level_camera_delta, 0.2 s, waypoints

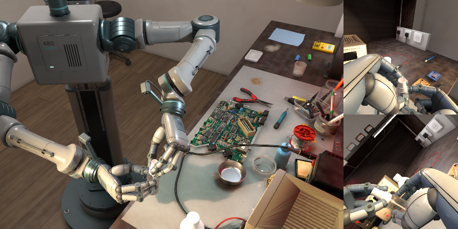R -52 583 444, 99 -2 17, 17 -1 -99, 24, tips 13 29 121, 24 67 123, 5 68 123, -8 29 64, -17 31 57. L -43 548 452, -53 70 -48, -57 12 82, 14, tips 12 -35 120, 24 -62 122, 6 -66 124, -8 -29 65, -17 -31 56. Camera 694, 0 65 76, 100 0 0

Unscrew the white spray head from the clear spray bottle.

R499501501501518499485t507536482i497480494m500480491r500500498l501500501 L499503500499480499486t508468482i497517495m500524488r500499498l500500501
